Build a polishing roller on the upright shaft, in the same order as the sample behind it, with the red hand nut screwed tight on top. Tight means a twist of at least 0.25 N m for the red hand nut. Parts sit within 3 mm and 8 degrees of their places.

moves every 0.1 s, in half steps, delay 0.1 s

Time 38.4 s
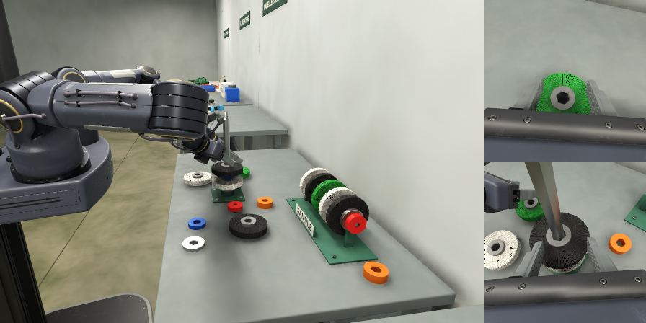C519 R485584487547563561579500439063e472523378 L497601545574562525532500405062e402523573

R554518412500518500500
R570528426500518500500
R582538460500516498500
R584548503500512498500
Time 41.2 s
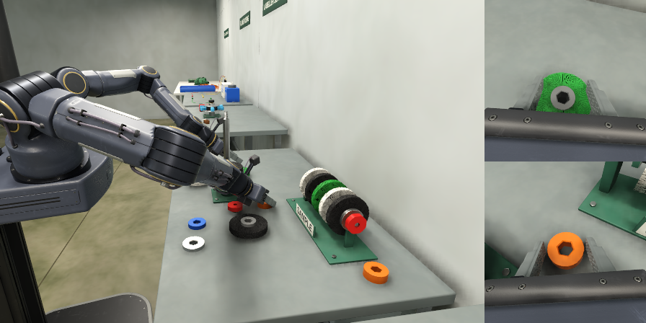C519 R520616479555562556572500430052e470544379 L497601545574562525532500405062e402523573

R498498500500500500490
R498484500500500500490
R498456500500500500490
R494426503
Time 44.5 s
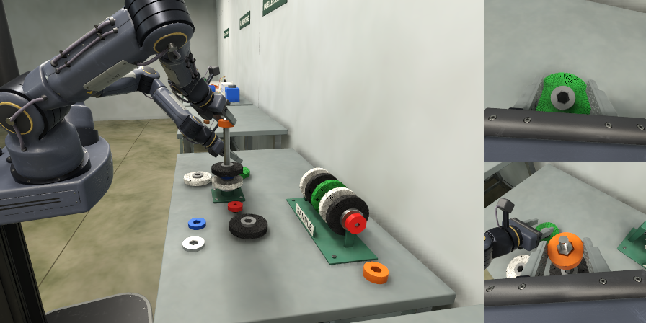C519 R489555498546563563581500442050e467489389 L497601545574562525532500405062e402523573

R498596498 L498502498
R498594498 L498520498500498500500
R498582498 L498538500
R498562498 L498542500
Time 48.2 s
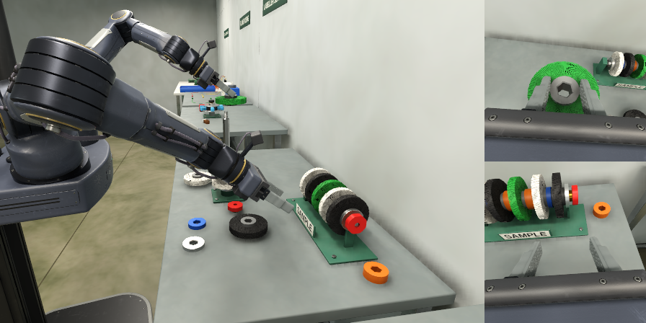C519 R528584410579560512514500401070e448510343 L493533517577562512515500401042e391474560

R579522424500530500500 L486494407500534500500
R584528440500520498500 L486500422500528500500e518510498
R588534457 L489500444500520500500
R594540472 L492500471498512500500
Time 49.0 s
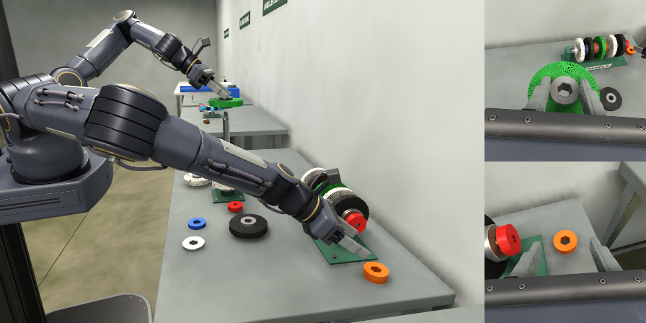C519 R567599391580559497496501400070e460524355 L490532497578563492489500401042e394475558

R556526503
R528510504
hold
R497498504
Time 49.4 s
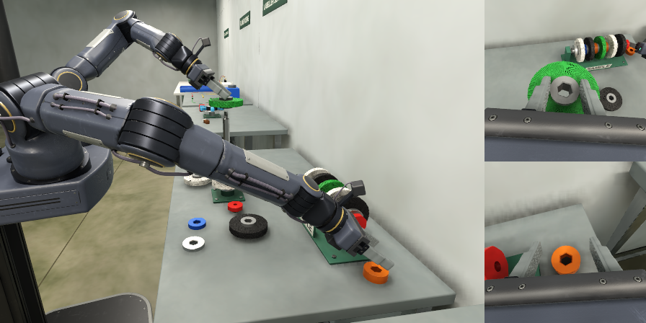C519 R577604390581559497496500400070e467530366 L490532497578563492489500401042e394475558

hold
R498498502
hold
R498496502 L496498501
R496496503
hold
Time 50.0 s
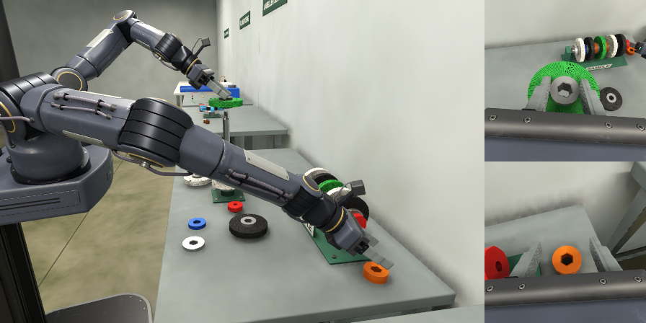C519 R577604391581559497497500400070e467530366 L490532497578563492489500401042e394475558

hold
hold
L498516502
L498536502
L498544500
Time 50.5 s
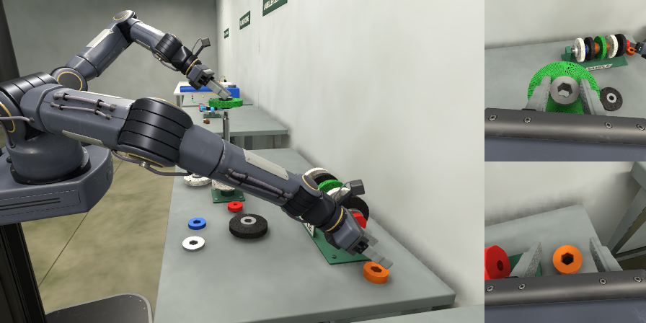C519 R577604391581559497497500400070e467530366 L490533497577563492490500401042e394475559

L498546500
L496552499500502500500
R498500502 L496562501
R498514502 L498582502e536568519
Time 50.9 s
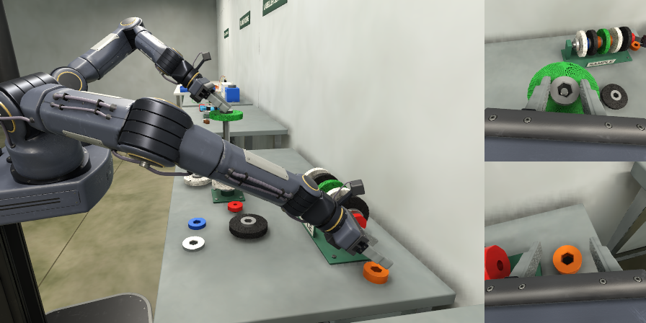C519 R577604391581559497497500400070e467530366 L490544497577563491489500401042e399481560

R498530502 L498600502e542588522
R500536500 L498604502
R498534500 L498592502
R498530500 L498570502
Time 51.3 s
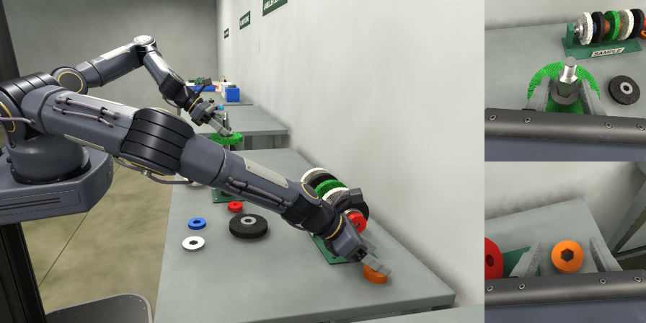C519 R577610391581559498497500400070e467535367 L490564497577563491489500401042e407498564

R498526500 L498546502
R498514502 L496520501
hold
hold
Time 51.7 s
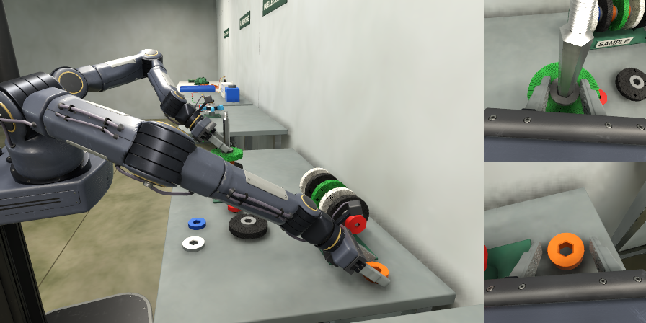C519 R577616391581559498497500400070e467540369 L490576497578562491489500401042e410508565

L498498500
R496496499498500500460 L498498500500500500520
R496496499498500500460
R498498500500500500460
hold
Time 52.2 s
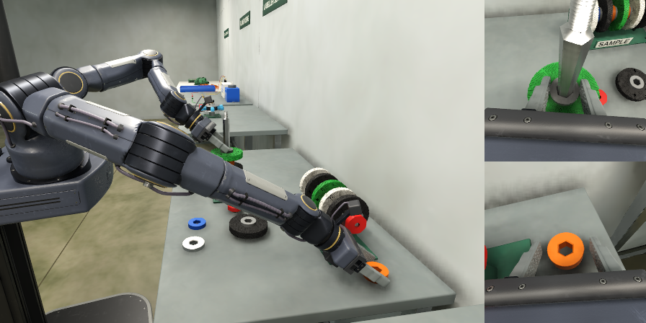C519 R577616391581559497497500400070e467540368 L490576497578562491489500401043e410508565

R498498502500500500460
R498498502500500500460
R496492501500500500490 L494498501
R492470501500500500490 L471492504
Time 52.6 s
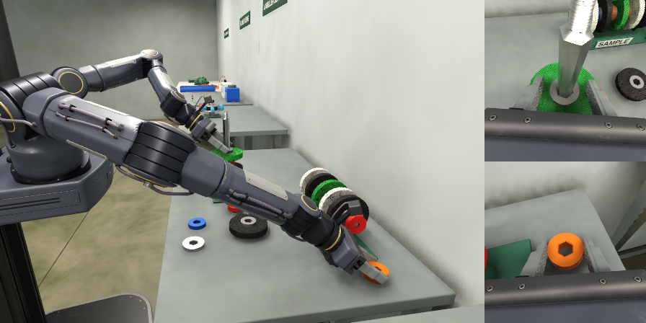C519 R577616391581559497497500400051e467540369 L490576497578562491489500401062e410508565

R486442500500500500490 L442484509
R466420500 L418484524
R445410505 L404496538500498500500
R432410513 L412516557500490502500
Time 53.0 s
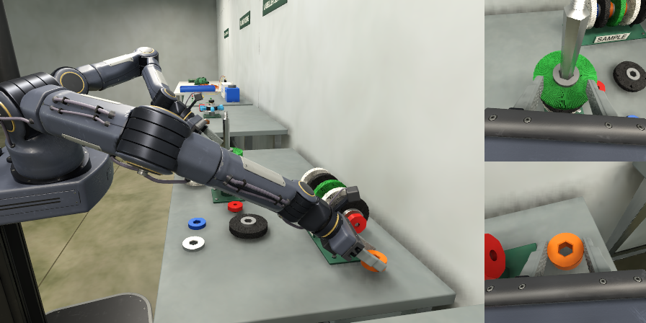C519 R574606391580559497497500400051e465531363 L479573499578562491489500401062e403505569

R430420525 L430536574500480502500
R432428544500498500500 L451554584499476504500
R434430560500496500500e482450486 L463566586499478504500
R438436571500494500500 L472576579502478502500
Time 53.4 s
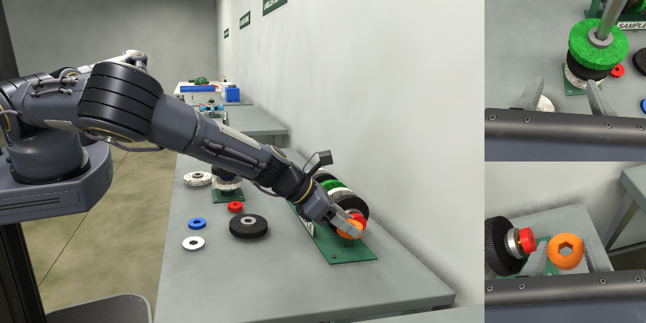C519 R559588397581559498497500400051e459515354 L464580514577564500501499400062e388509578

R439440579500492500500 L473582569502478502500
R443444581500492500500 L482572544500484502500
R445446584500494500500 L491558521500488502500
R447446582500494500500 L497532506
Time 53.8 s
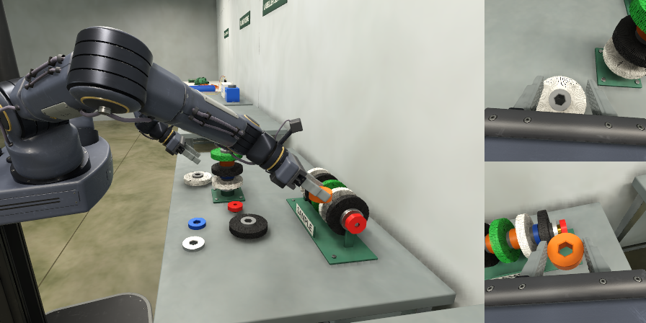C519 R546575413581559502502500400051e457506355 L459597528575565511515500401062e380523582

R447446584500494500500
R446444586500492500500
R447448584500494500500e513474536 L496498499
R447448582500494500500
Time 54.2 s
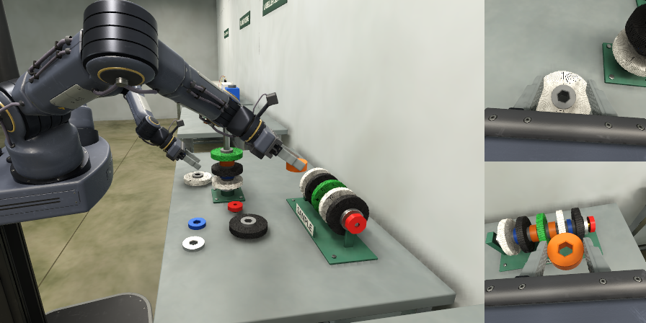C519 R535564431580559506507500400051e459497362 L459601529574565514518500402062e381528582

R447448582500494500500
R447444584500492500500
R444446586500494500500
R445450584500494500500e515480556
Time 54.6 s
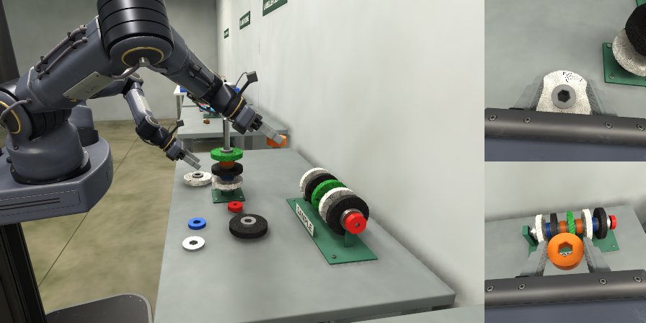C519 R524552449580559509512500401051e462491371 L459601529574565514518500402062e380528582

R445452582500494500500e515484556
R440454585502492500500e514484564
R438460585502494500500e513486570
R436470586500494500500e514492578
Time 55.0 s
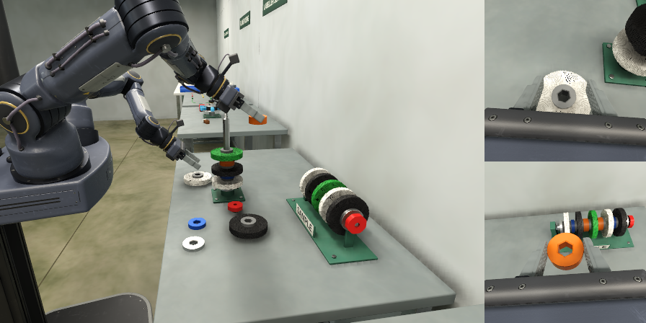C519 R512542467579559513517500401051e465487384 L459601529574565514518500402062e380528582

R434478586500494500500e511498582
R430484588500492500500e509500588
R433492582500492500500e505504585
R441496569
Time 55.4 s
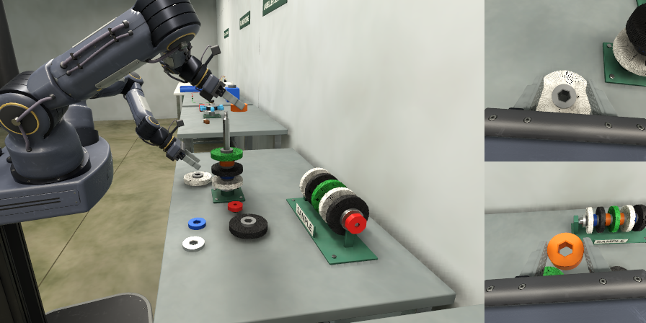C519 R498537486579559517521500402051e467485402 L459601529574565514518500402062e380528582

R457500549500496500500
R477500523
hold
hold
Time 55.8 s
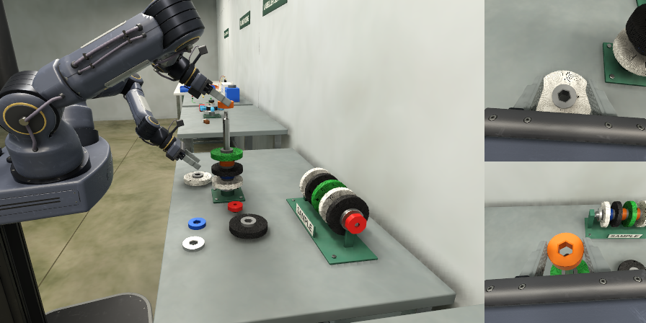C519 R489537498578559519524500403051e467486414 L459601529574565513518500402062e380528582

hold
hold
hold
R501498496 L500498498
R501498494 L501498496
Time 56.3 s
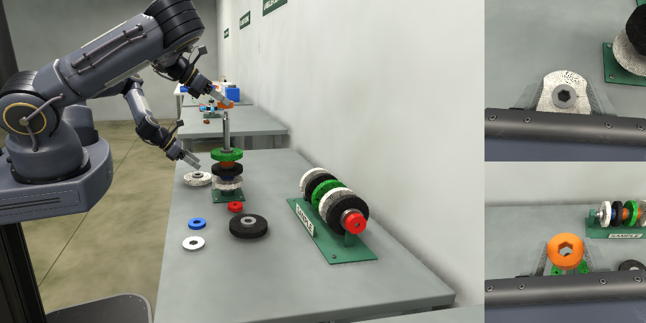C519 R489537498578559519524500403051e467486414 L459601529574565513518500402062e380528582

hold
hold
hold
R498514498
R498532498
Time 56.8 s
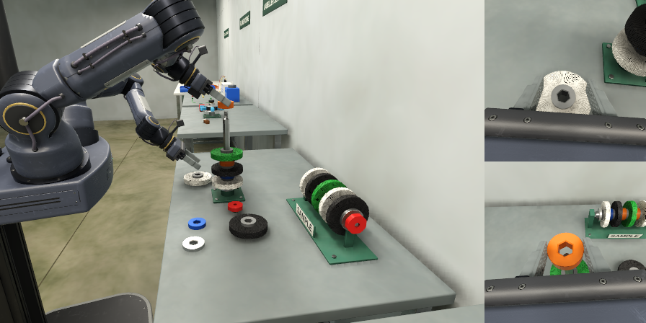C519 R489537498578559519524500403051e467486414 L459601529574565513518500402062e381528582

R498540498
R498540498
R498540498
R498546498e513532510
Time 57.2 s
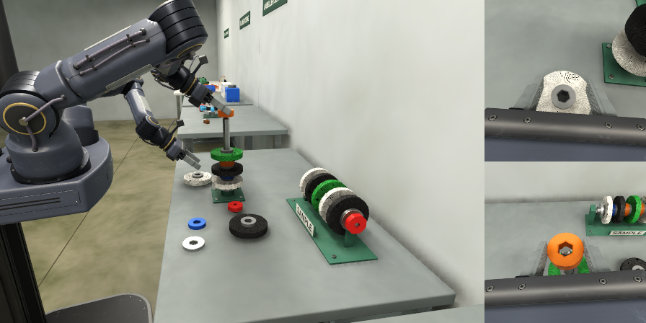C519 R489545498578559519524500403051e469489415 L459601529574565513518500402062e381528582

R498560498e517544512
R498578498 L500502498
R498582498 L500520498
R498578498 L498538498500498500500
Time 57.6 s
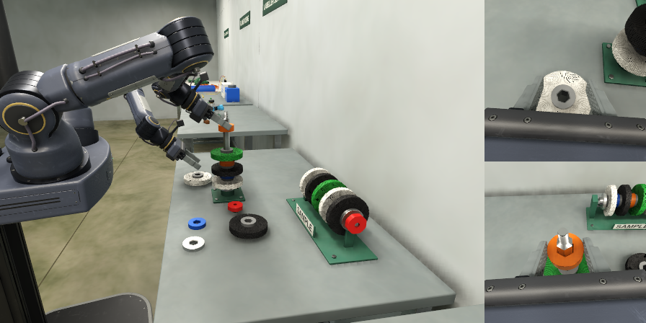C519 R489558498578559519524500403051e472498418 L459601529574565514518500402062e381528582

R498558498 L498544498
R498534498 L498536498500500500500
R498516498 L498520500
hold
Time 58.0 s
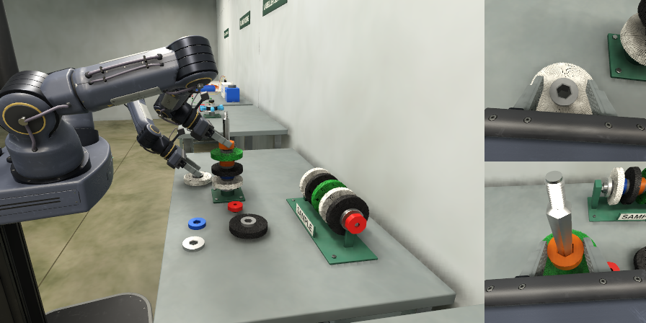C519 R489572498578559519524500403051e474505421 L459610529574566514519500402062e381536581

hold
R498500498500500500519 L498498498500500500460
L498498498500500500460
L498498498500500500460
hold
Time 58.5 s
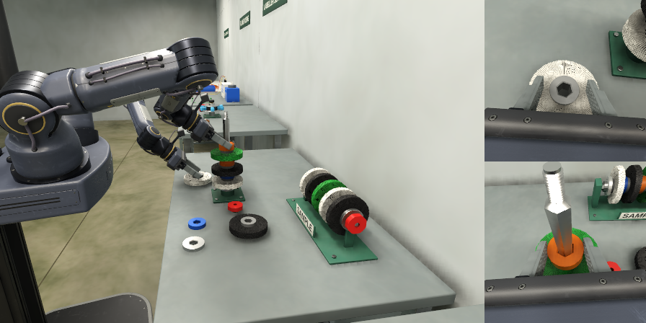C519 R489572498578559519524500403051e474506422 L459611529574566514518500402061e381536581

L500498500500500500460
L500498500500500500460
R496496497 L500494498500500500490
R479486491 L500472498500500500490
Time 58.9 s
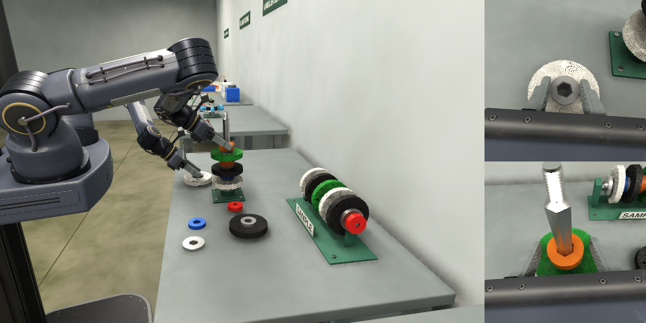C519 R489573498578559519524500403070e474506422 L459611529574566514518500402042e381536581

R458474480 L501444496502500500490
R443472460500498500500 L503414490
R438480437500496502500 L510396487
R446498418500494502500 L514390484
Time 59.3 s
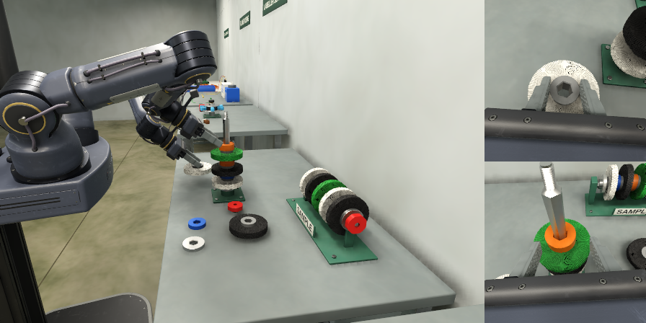C519 R480568492578560520526500403070e473502421 L460597528574566514518500402042e382527582

R461518410500492502500e508498437 L514392482
R474536408499490504500e509514429 L516392482e500406482
R483548415497490504500e509522433 L516394482e495408475
R486560422497490504500 L516392482
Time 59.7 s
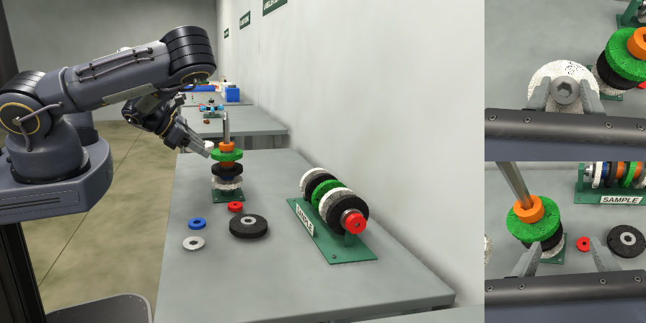C519 R472573473575561525532500405070e474502408 L463574525574566514518500402042e384505579

R487570430499490504500 L517394480
R490578434499490504500 L517392480
R492580440497488504500 L519394480
R493580445497490504500 L523400477e485438464
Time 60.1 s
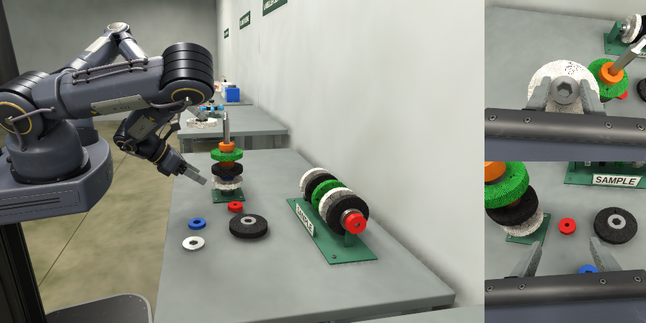C519 R470589458571563530539500408070e475510395 L467551521574566514518501402042e380483571

R495578449497490504500 L532406468e502460470
R495566459500492502500 L544424455498510498500
R496548469500494502500 L554444441500520498500
R498524486 L561474435500528500500
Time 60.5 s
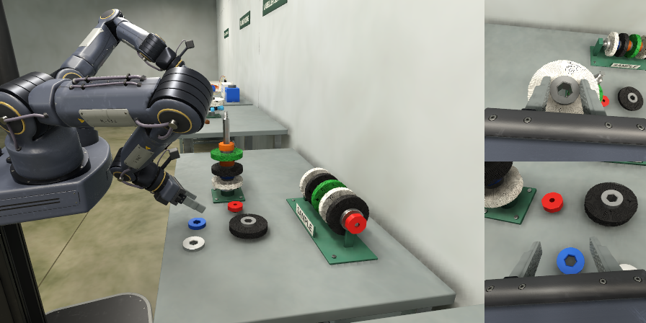C519 R469603449568565534545500411070e474520384 L474534514574566512515500401042e380473563

L564494430500532500500
L556504439500530498500e565538498
L540508453500522498500e551534499
L519506474
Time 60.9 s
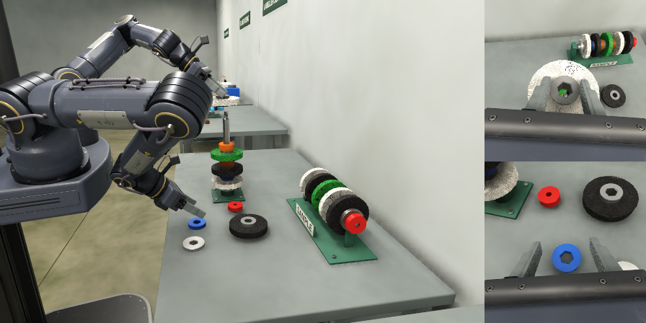C519 R469607447567566535546500411070e474522382 L488531499575566494492500400042e393478561

L503502492500504500500
hold
hold
hold
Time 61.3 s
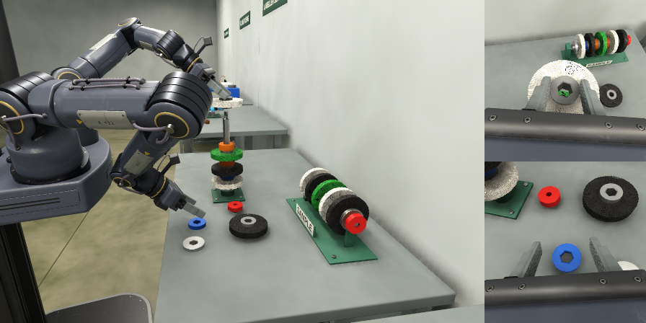C519 R469606447567566535546500411070e474522382 L490532497575566492489500401042e397480561

hold
hold
R498500502
hold
L498498502
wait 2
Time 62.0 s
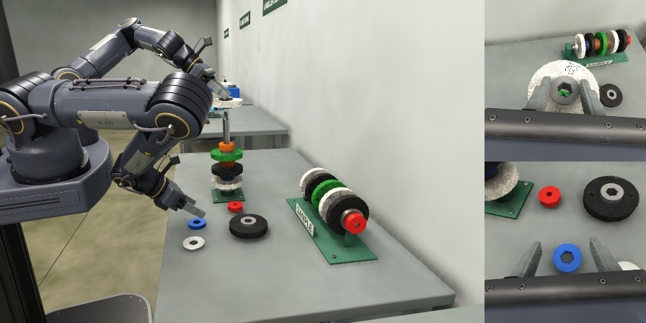C519 R469607448567566535546500411070e474522382 L490532497575566492489500401042e396480561

L496516499
L496534499
R500498500 L496544499
L498544500
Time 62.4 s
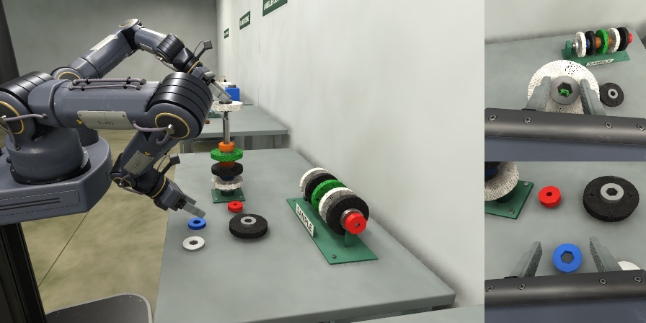C519 R469607448567566535546500411070e474522382 L490536497575566492489500401042e397482562

R498498500 L498550498
R498502500 L498556500e523542511
R498522500 L498570500
R498542500 L498582500
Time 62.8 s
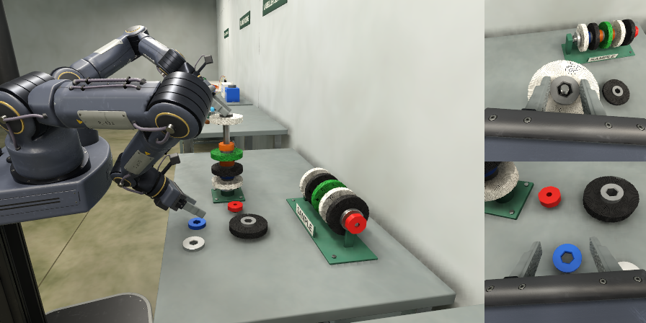C519 R469607448567566535546500411070e474522382 L490547497575566492489500401042e401488563

R498548498 L498568500
R498540500 L496544499
R498524500 L496520499
hold
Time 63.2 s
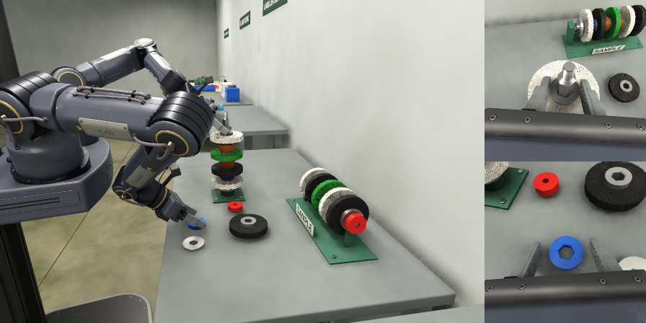C519 R469616448567566535546500411070e474531382 L490561497575566492489500401042e406498565

hold
hold
R498498500500500500460 L498500500500500500520
R498498500500500500460
R498498500500500500460
